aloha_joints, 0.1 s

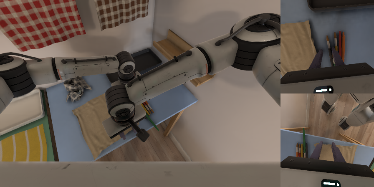R joints 89 0 -112 107 82 -70 75, 292 47 58, 0 -1 -100, -54 84 -1, 40. L joints 73 17 -96 81 76 -76 -79, 470 52 15, 0 0 -100, 55 -83 0, 40. Torso joints 373. Base. Head 0 56. Camera 141 0 570, 56 0 -83, 0 -100 0
[1.277, 0.297, -1.683, 1.421, 1.318, -1.335, -1.384, 0.31, 1.550, 0.004, -1.948, 1.863, 1.435, -1.225, 1.317, 0.31, 0.373, 0.000, 0.000, 0.000, 0.000, 0.976]

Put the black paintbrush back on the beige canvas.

[1.278, 0.273, -1.680, 1.383, 1.330, -1.346, -1.397, 0.16, 1.550, 0.005, -1.948, 1.863, 1.435, -1.225, 1.317, 0.31, 0.373, 0.000, 0.000, 0.000, 0.000, 0.976]
